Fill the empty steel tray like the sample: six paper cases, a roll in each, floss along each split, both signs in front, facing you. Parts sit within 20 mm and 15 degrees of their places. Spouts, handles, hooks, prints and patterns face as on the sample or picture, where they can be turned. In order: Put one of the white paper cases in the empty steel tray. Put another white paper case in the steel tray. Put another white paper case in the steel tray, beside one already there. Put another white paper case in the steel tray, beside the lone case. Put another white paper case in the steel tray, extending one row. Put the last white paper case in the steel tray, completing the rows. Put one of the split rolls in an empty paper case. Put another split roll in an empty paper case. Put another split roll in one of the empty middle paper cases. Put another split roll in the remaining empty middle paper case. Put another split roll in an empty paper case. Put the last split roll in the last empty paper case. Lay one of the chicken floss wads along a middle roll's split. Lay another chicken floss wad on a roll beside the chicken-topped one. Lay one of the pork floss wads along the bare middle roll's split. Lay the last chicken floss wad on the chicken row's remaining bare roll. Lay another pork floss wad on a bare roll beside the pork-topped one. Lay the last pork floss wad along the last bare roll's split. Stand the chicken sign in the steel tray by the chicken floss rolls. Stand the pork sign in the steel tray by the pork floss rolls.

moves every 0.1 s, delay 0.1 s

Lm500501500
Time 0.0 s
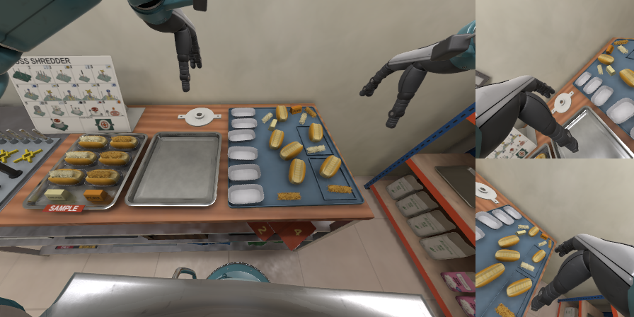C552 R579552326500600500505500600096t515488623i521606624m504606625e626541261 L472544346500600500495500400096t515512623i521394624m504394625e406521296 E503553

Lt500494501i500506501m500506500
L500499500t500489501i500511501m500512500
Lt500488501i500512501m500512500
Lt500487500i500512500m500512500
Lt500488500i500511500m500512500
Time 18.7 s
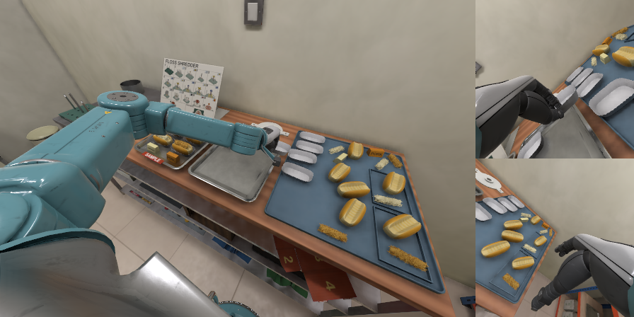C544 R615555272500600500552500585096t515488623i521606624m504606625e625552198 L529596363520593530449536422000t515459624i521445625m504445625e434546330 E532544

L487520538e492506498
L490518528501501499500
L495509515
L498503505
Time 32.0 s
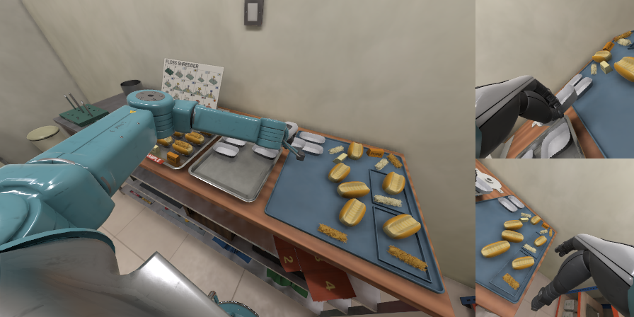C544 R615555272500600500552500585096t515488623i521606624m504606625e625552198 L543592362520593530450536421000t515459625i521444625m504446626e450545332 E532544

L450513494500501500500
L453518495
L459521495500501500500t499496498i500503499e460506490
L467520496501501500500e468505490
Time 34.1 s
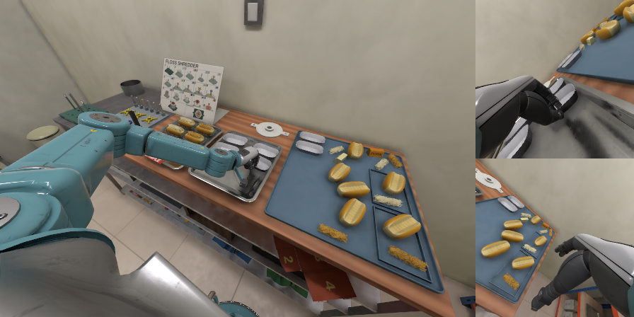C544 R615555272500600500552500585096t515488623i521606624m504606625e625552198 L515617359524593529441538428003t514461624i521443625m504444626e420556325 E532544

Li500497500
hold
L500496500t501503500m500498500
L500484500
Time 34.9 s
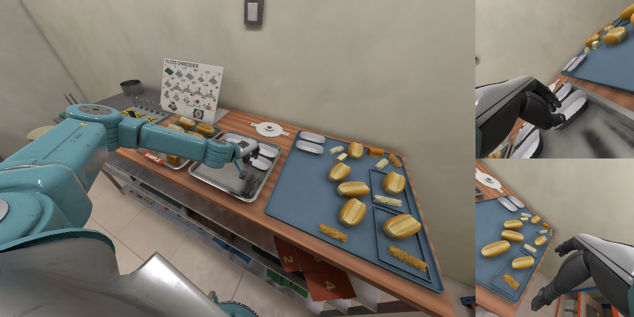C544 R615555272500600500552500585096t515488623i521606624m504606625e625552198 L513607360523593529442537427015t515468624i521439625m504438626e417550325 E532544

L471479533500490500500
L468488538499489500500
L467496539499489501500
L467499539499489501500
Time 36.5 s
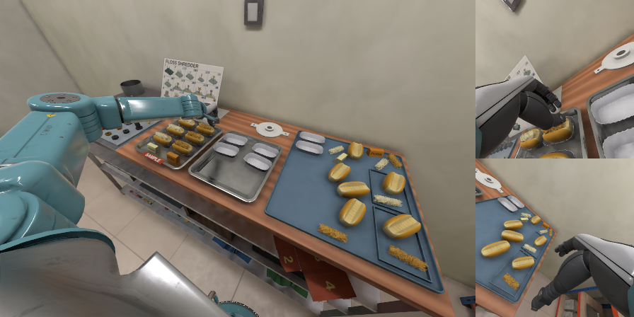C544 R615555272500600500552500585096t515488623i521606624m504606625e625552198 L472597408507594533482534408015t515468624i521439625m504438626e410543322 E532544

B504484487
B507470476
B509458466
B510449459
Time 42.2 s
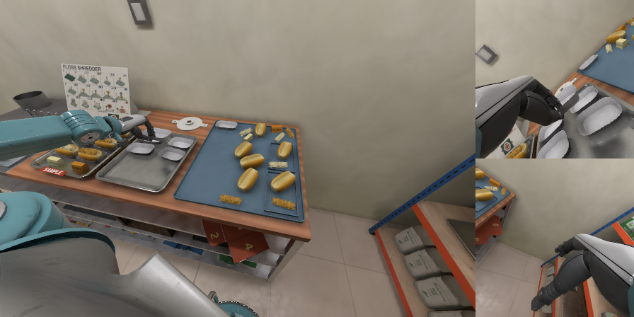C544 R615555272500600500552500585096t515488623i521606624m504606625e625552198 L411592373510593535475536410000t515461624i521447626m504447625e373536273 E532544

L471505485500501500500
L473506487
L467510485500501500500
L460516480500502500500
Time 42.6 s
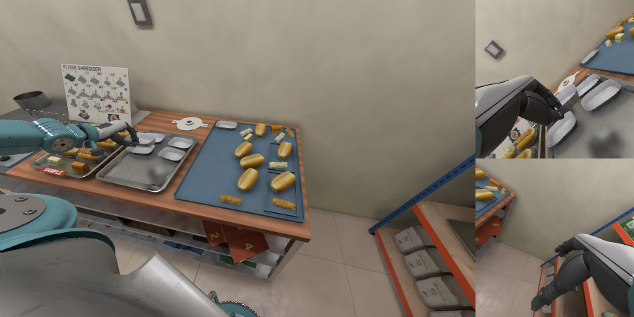C544 R615555272500600500552500585096t515488623i521606624m504606625e625552198 L396595366511593535473537411000t515461624i521447626m504447625e376518270 E532544

L461520479t501496499m501501500
L467520482500502500500
L479515488
L491507495
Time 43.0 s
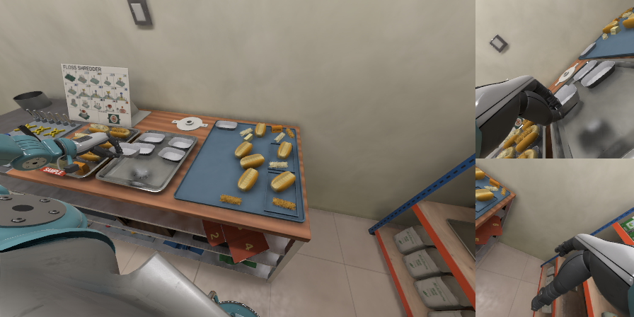C544 R615555272500600500552500585096t515488623i521606624m504606625e625552198 L383602359512593535471537412000t515461624i521447626m504446626e378515273 E532544

hold
hold
hold
L500510501500502500500
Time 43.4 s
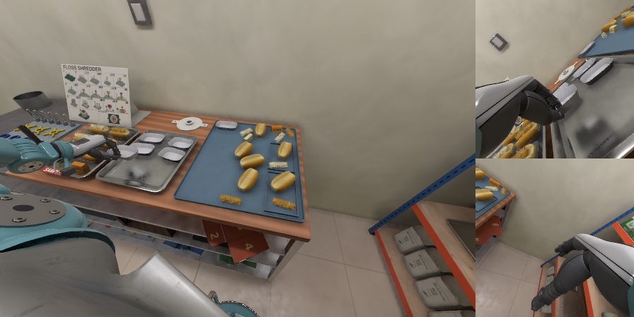C544 R615555272500600500552500585096t515488623i521606624m504606625e625552198 L382603358512593535471537412000t516461624i521447626m505446626e378515274 E532544

L499520502500503500500
L499527502
L500526501500501500500
L500522501
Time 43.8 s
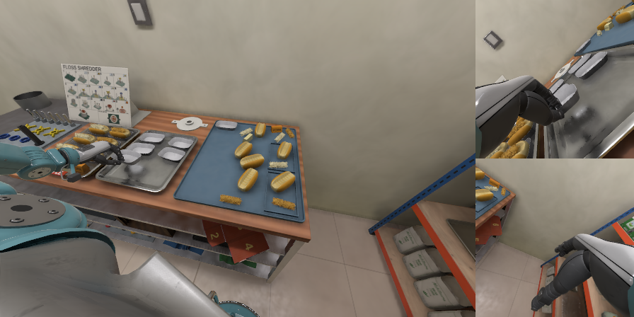C544 R615555272500600500552500585096t515488623i521606624m504606625e625552198 L382613359513593535468537413000t516461624i521447626m505446626e377522279 E532544

L500516500t501497499i500502499
L500509500t500499500i500501500m500501500
L500504500t500501500i500499500m500499500
Lt500502500i500499500m500498500
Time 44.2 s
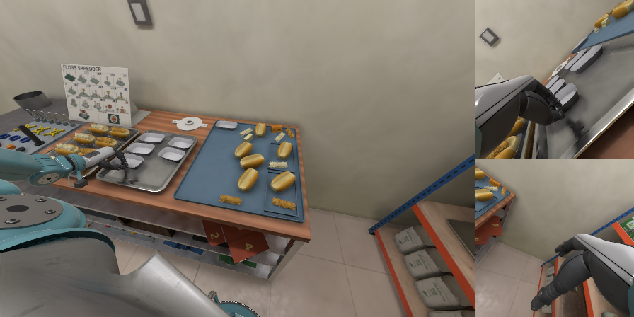C544 R615555272500600500552500585096t515488623i521606624m504606625e625552198 L382617359513593535468537413000t516461625i522446626m505446626e377525280 E532544

Lt500502500i500498500m500497500
L500500500t500503500i500497500m500497500
Lt500505500i500493500m500494500
Lt500503500m500496500
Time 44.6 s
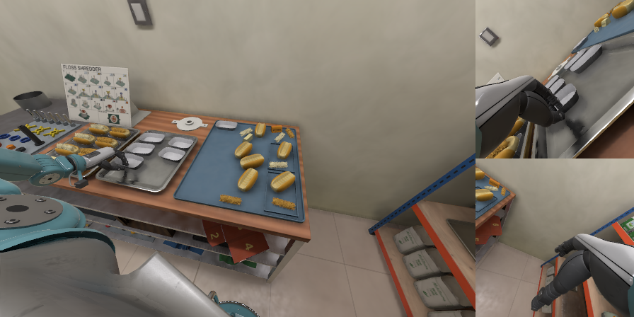C544 R615555272500600500552500585096t515488623i521606624m504606625e625552198 L382617359513593535468537413006t515464625i522444626m505443626e377526281 E532544

Lt500502500i500496500
L500496500t500502500m500498500
L500482500
L503469502
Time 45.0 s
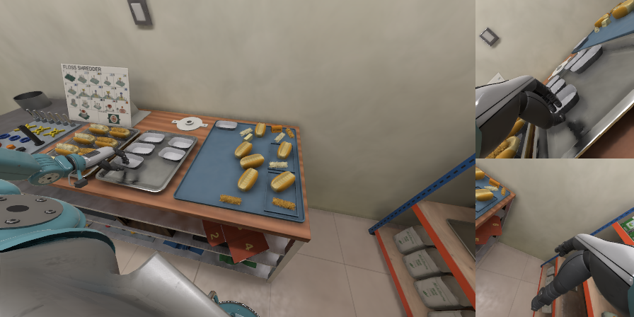C544 R615555272500600500552500585096t515488623i521606624m504606625e625552198 L382616359513593535468537413013t515467624i522439626m505439626e377525280 E532544

L513460509
L523461517500499500500
L533469524500498500500
L538480528
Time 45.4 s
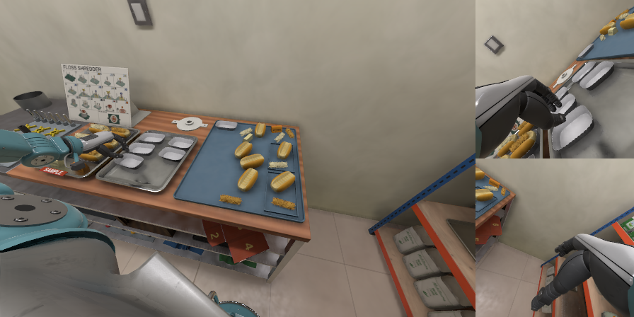C544 R615555272500600500552500585096t515488623i521606624m504606625e625552198 L388600364512593535469537412015t515468625i522439626m505438626e378516276 E532544

L537491528500498500500
L534498526
L535500525499499500500e492542504
L537500526499499500500e497544513
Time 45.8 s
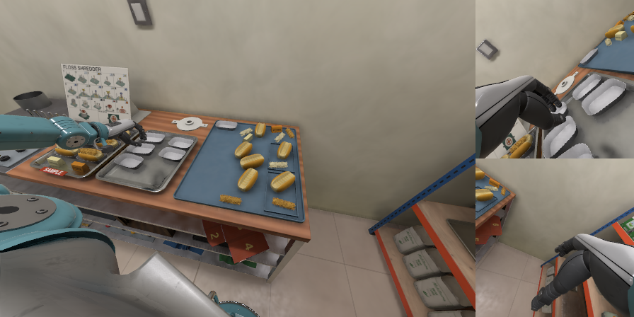C544 R615555272500600500552500585096t515488623i521606624m504606625e625552198 L406597376511593534471536411015t515468625i522439626m505438626e376527278 E532544

L539499529500498500500e503537521
L541499532500497500500e510526531
L543499533500497500500
L545499533
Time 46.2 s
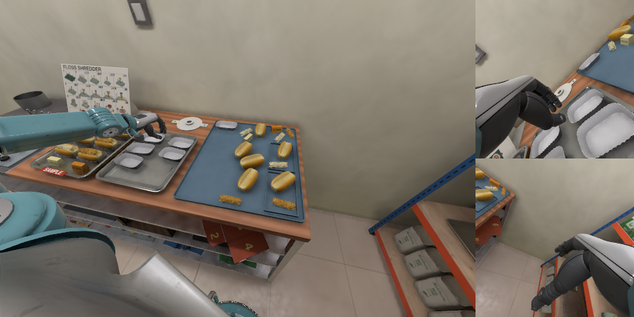C544 R615555272500600500552500585096t515488623i521606624m504606625e625552198 L421597387510594534474535410015t515468625i522439626m505438626e378538286 E532544

L545499533500498500500
L545499533500497500500
L544500533
L544500533500498500500
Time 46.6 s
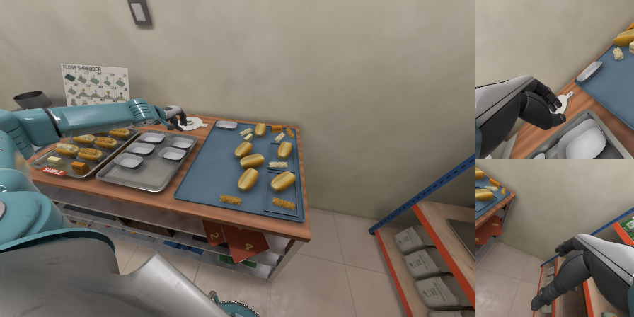C544 R615555272500600500552500585096t515488623i521606624m504606625e625552198 L439597401509594534477535409015t515468625i522439626m505438626e388542303 E532544

L544500533500498501500
L545500533500498501500
L545500532500498500500e546504531
L544503531500497500500e550504528
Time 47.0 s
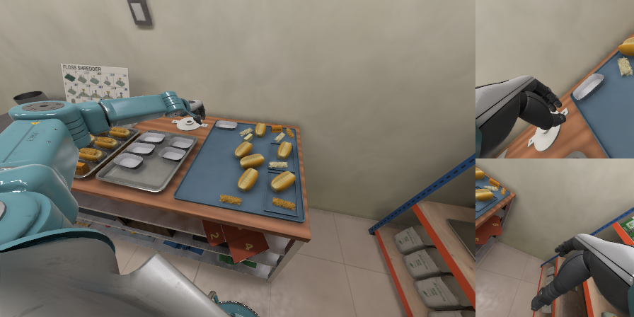C544 R615555272500600500552500585096t515488623i521606624m504606625e625552198 L458597415508594533479534408015t515468625i522439626m505438626e404545318 E532544

L540506530e552506524
L534512525501498500500e548509517
L524514518
L512509509
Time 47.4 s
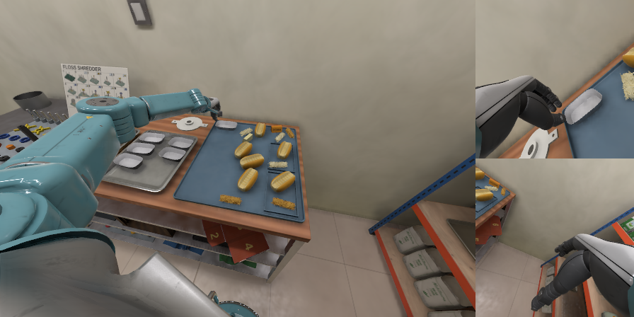C544 R615555272500600500552500585096t515488623i521606624m504606625e625552198 L474600427507594533482534408015t515468625i522439626m505438626e425548328 E532544

L503503503500500500500
hold
hold
hold
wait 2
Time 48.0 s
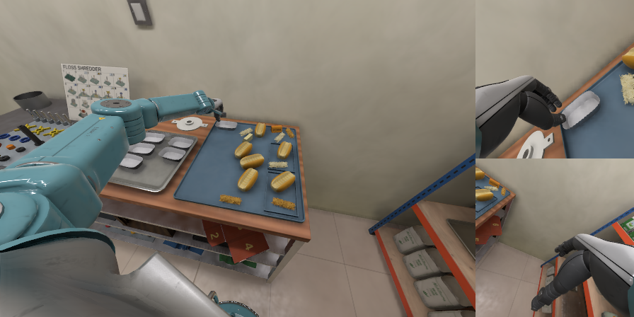C544 R615555272500600500552500585096t515488623i521606624m504606625e625552198 L476601428507594533482534408015t515468625i522439626m505438626e430549329 E532544

L499501501
hold
hold
hold
L510506498
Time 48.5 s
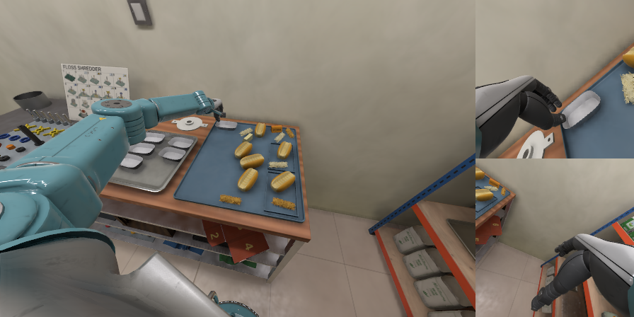C544 R615555272500600500552500585096t515488623i521606624m504606625e625552198 L476602429507594533482534408015t515468625i522439626m505438626e431549329 E532544

L518514497500499500500
L517524497
L510530499t500496500i500504500m500504500
L504529499t500494500i500507500m500506500
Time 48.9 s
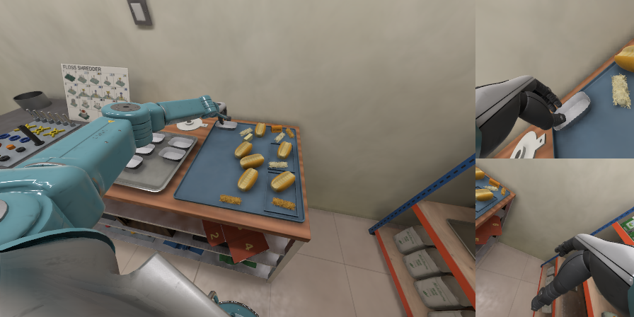C544 R615555272500600500552500585096t515488623i521606624m504606625e625552198 L481607428506594533483534408015t515468625i522439626m505438626e435552330 E532544

L501522500m500506500
L500512500t500495499i499507499m500506499
Lt500495500m500506500
Li500504500m500505500
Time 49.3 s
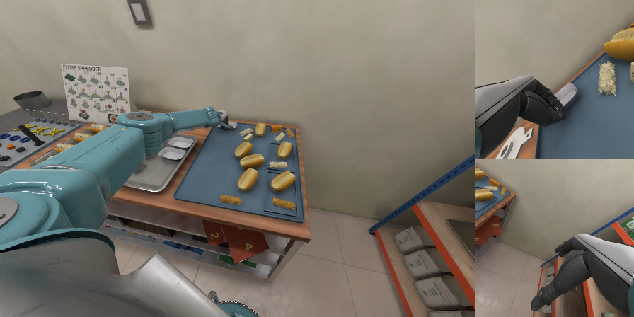C544 R615555272500600500552500585096t515488623i521606624m504606625e625552198 L482617428506594533483534408001t515462624i521447626m505446625e439558329 E532544

Lt500498499i500502499m500500499
Lt500497498i500503498
hold
Li500502499
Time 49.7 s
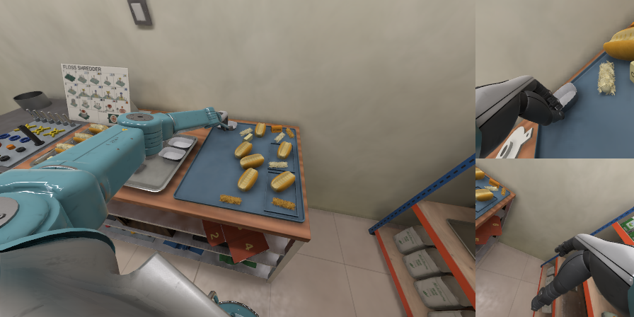C544 R615555272500600500552500585096t515488623i521606624m504606625e625552198 L482617428506594534483534408000t515462624i521448625m505446625e439558329 E532544

L500492500m500501500
L500479500
L496465495
L490457488e466475498
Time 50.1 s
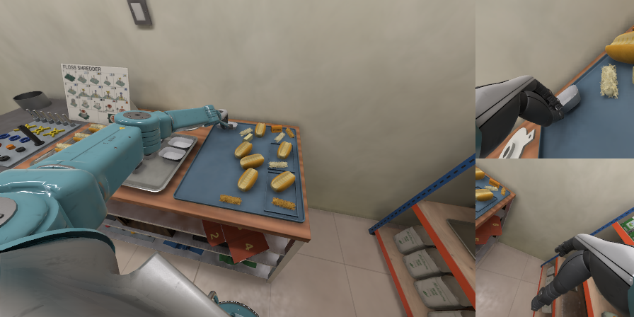C544 R615555272500600500552500585096t515488623i521606624m504606625e625552198 L482613428506594534483534408000t515461624i521447625m504446625e437556330 E532544

L483458479e456475493
L476466470500500500500e450480487
L471476464
L468485460500500500500
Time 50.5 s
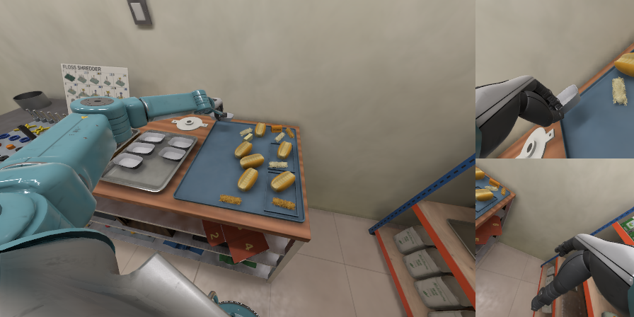C544 R615555272500600500552500585096t515488623i521606624m504606625e625552198 L474595417506594534483535408000t515461624i521448625m504446625e415545324 E532544

L467493458
L466498457500499500500
L466501457
L466501457
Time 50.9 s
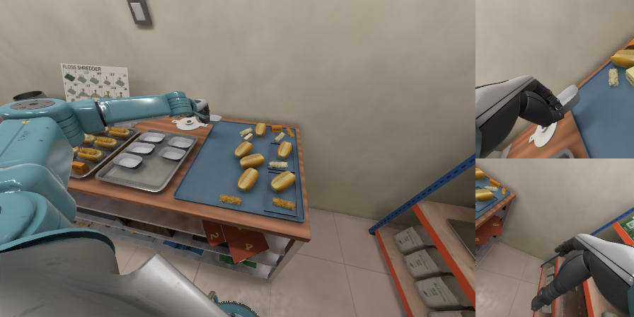C544 R615555272500600500552500585096t515488623i521606624m504606625e625552198 L462592402506593535484536408000t515461624i521448625m504446625e400544315 E532544

L466501458500500499500
L465501458
L465502457500500500500
L466502457
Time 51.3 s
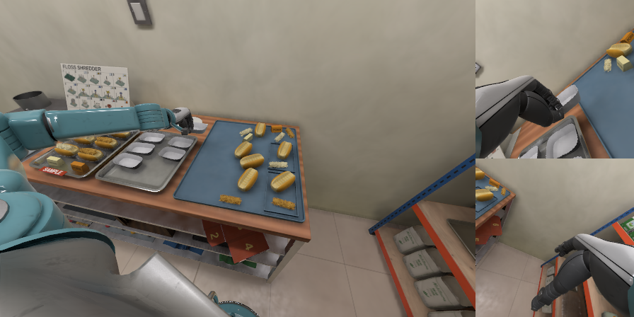C544 R615555272500600500552500585096t515488623i521606624m504606625e625552198 L446592382506593536484537408000t515461624i521448625m504446625e382539294 E532544

L467504458500499500500e477491452
L467508459e481493451
L468513460e485494451
L468518461500500500500e489497451
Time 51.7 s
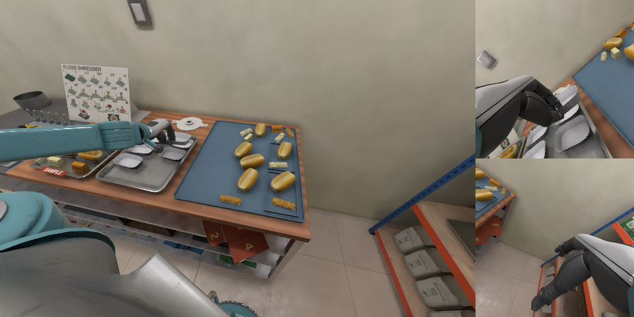C544 R615555272500600500552500585096t515488623i521606624m504606625e625552198 L432594364506593537485537408000t515461624i521448625m504446625e374536274 E532544

L472520465
L477519471
L485515480
Lt501497500m500502499
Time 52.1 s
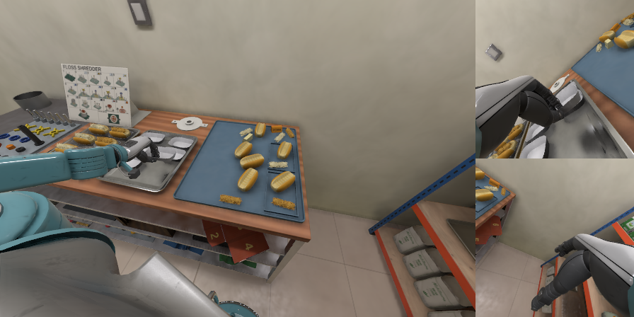C544 R615555272500600500552500585096t515488623i521606624m504606625e625552198 L422601352506593537485538409000t515461624i521448625m504446625e372537260 E532544

hold
hold
L499500500
L499502500
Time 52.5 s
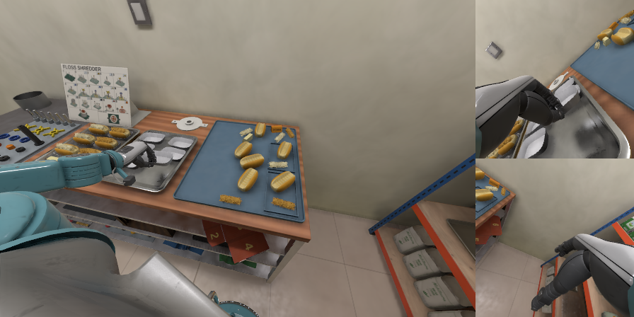C544 R615555272500600500552500585096t515488623i521606624m504606625e625552198 L420603349506593537485537408000t516461625i521447625m504446625e372537258 E532544

L500510500500498500500
L500519500500497500500
L500524500
L500526500500499500500
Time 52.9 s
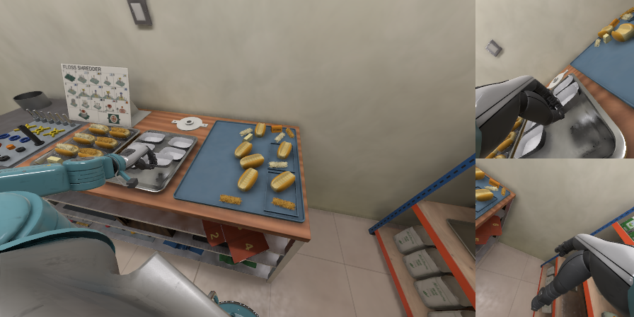C544 R615555272500600500552500585096t515488623i521606624m504606625e625552198 L420607349505593537487537408000t516461625i521447625m504446625e372541259 E532544

L500522500
L500516500
L500509500t500499500i500501500m500501500
L500504500t500501500i500499500m500499500
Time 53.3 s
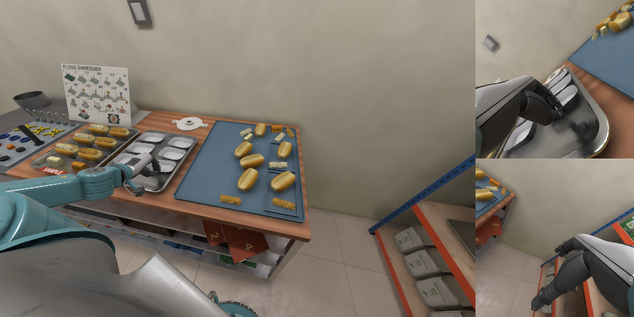C544 R615555272500600500552500585096t515488623i521606624m504606625e625552198 L420616349505593537488538408000t516461625i521447625m504446625e372547260 E532544

L500501500t500501500i500499500m500498500
Lt500502500i500498500m500497500
Lt500503500i500497500m500497500
Lt500505500i500494500m500495500
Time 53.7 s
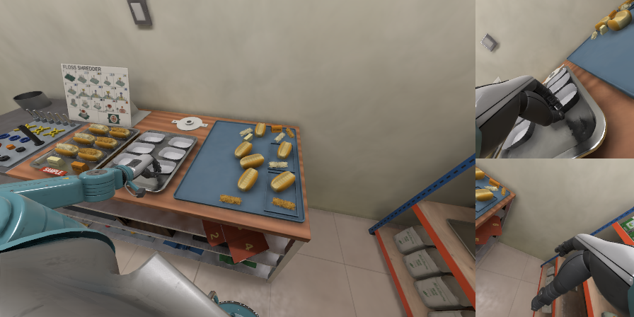C544 R615555272500600500552500585096t515488623i521606624m504606625e625552198 L420617349505593537488537408003t515463625i522446625m504444625e372547261 E532544

L500500500
Lt500502500
L500497500t500501500i500497500m500498500
L500485500
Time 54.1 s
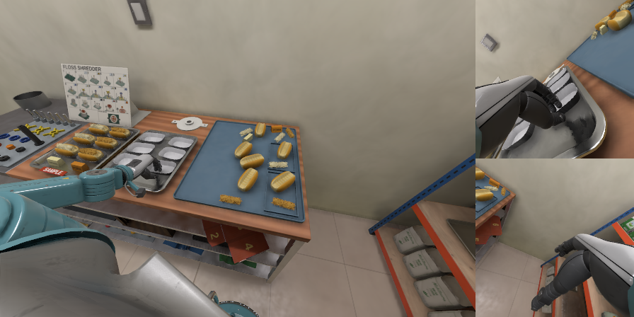C544 R615555272500600500552500585096t515488623i521606624m504606625e625552198 L420617349505593537488537408012t515467625i522440625m504440625e372547261 E532544

L502471503500499500500t500502500i500497500m500498500
L509462510500497501500t500508500i500493500m500493500
L518461518499495501500t500513500i500488500m500487500
L530468523497491501500t500516500i500484500m500484500
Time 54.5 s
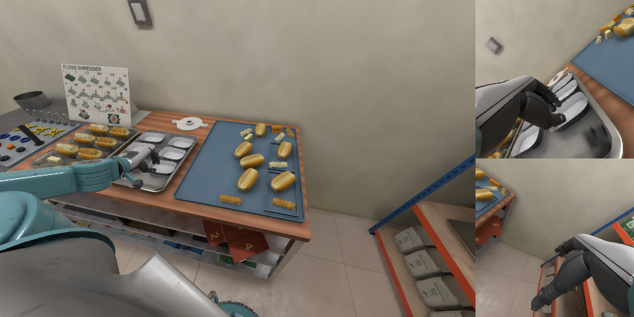C544 R615555272500600500552500585096t515488623i521606624m504606625e625552198 L422605352503593537491537408022t515472625i522435625m504435625e372539265 E532544

L540478525496488502500t500517500i500483500m500483500
L547489523495485503500t500515500i500486500m500486500
L549496519494483503500
L549499514494483502500
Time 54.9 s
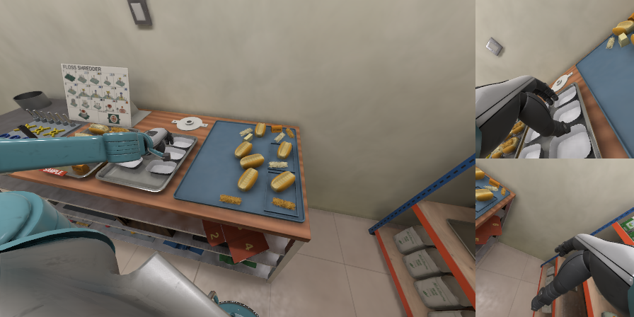C544 R615555272500600500552500585096t515488623i521606624m504606625e625552198 L436597361496595532504532405058t515489625i522417625m504417625e378541286 E532544

L548499510495483502500
L547499505495483502500
L547499502494483501500e562497549
L545499498494483501500e560498539
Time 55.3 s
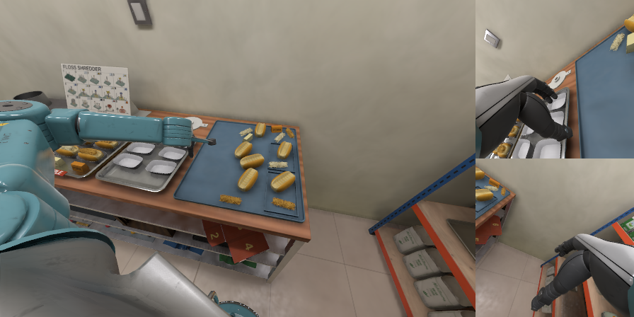C544 R615555272500600500552500585096t515488623i521606624m504606625e625552198 L459597365486597520530523407066t515494625i522413625m504413625e405542319 E532544

L544499495494483501500e560500531
L543501490493483500500e557501523
L543500487494483499500e558493518
L541500483494483499500e555486512
